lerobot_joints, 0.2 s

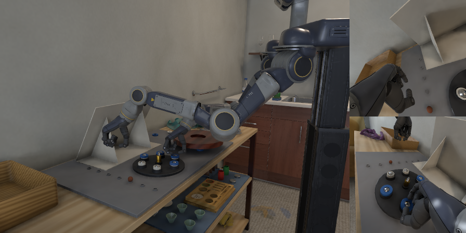R joints 19 36 -69 79 32 -52 33, 508 65 50, -13 32 -94, 93 37 0, 12, tips 17 26 106, 18 63 108, 6 43 74, -9 40 66, -22 39 59. L joints 27 55 -38 56 27 -67 6, 687 283 138, -2 0 -100, -100 -2 2, 9, tips 18 -30 106, 18 -64 108, 6 -43 74, -10 -41 66, -22 -39 59. Torso joints 650. Base. Camera 269 1132 455, 22 -96 -20, -97 -22 1
{"right_j1.pos": 19.2, "right_j2.pos": 36.3, "right_j3.pos": -68.7, "right_j4.pos": 79.4, "right_j5.pos": 32.5, "right_j6.pos": -51.9, "right_j7.pos": 32.9, "right_grip.pos": 13, "right_thumb_x.pos": 17.4, "right_thumb_y.pos": 26.2, "right_thumb_z.pos": 106.4, "right_index_x.pos": 17.6, "right_index_y.pos": 63.5, "right_index_z.pos": 108.0, "right_middle_x.pos": 6.5, "right_middle_y.pos": 43.4, "right_middle_z.pos": 73.9, "right_ring_x.pos": -9.5, "right_ring_y.pos": 40.1, "right_ring_z.pos": 65.9, "right_little_x.pos": -21.7, "right_little_y.pos": 38.7, "right_little_z.pos": 59.1, "left_j1.pos": 26.8, "left_j2.pos": 55.3, "left_j3.pos": -37.8, "left_j4.pos": 55.9, "left_j5.pos": 27.4, "left_j6.pos": -66.8, "left_j7.pos": 6.0, "left_grip.pos": 10, "left_thumb_x.pos": 17.5, "left_thumb_y.pos": -29.6, "left_thumb_z.pos": 105.9, "left_index_x.pos": 17.8, "left_index_y.pos": -64.5, "left_index_z.pos": 107.9, "left_middle_x.pos": 6.5, "left_middle_y.pos": -43.1, "left_middle_z.pos": 73.8, "left_ring_x.pos": -9.5, "left_ring_y.pos": -40.6, "left_ring_z.pos": 66.1, "left_little_x.pos": -21.7, "left_little_y.pos": -39.0, "left_little_z.pos": 59.4, "t1.pos": 650.4, "forward.pos": 0.0, "left.pos": 0.0, "turn_left.pos": 0.0}

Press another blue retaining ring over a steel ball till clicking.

{"right_j1.pos": 19.3, "right_j2.pos": 36.1, "right_j3.pos": -68.8, "right_j4.pos": 79.1, "right_j5.pos": 32.4, "right_j6.pos": -51.5, "right_j7.pos": 32.6, "right_grip.pos": 8, "right_thumb_x.pos": 17.3, "right_thumb_y.pos": 30.4, "right_thumb_z.pos": 106.5, "right_index_x.pos": 17.2, "right_index_y.pos": 63.0, "right_index_z.pos": 107.9, "right_middle_x.pos": 6.5, "right_middle_y.pos": 43.4, "right_middle_z.pos": 74.0, "right_ring_x.pos": -9.5, "right_ring_y.pos": 40.1, "right_ring_z.pos": 66.0, "right_little_x.pos": -21.5, "right_little_y.pos": 38.7, "right_little_z.pos": 59.2, "left_j1.pos": 26.8, "left_j2.pos": 55.3, "left_j3.pos": -37.8, "left_j4.pos": 55.9, "left_j5.pos": 27.4, "left_j6.pos": -66.8, "left_j7.pos": 6.0, "left_grip.pos": 9, "left_thumb_x.pos": 17.4, "left_thumb_y.pos": -29.4, "left_thumb_z.pos": 106.0, "left_index_x.pos": 17.1, "left_index_y.pos": -64.0, "left_index_z.pos": 107.1, "left_middle_x.pos": 6.5, "left_middle_y.pos": -43.1, "left_middle_z.pos": 73.9, "left_ring_x.pos": -9.5, "left_ring_y.pos": -40.6, "left_ring_z.pos": 66.2, "left_little_x.pos": -21.5, "left_little_y.pos": -38.9, "left_little_z.pos": 59.4, "t1.pos": 650.4, "forward.pos": 0.0, "left.pos": 0.0, "turn_left.pos": 0.0}
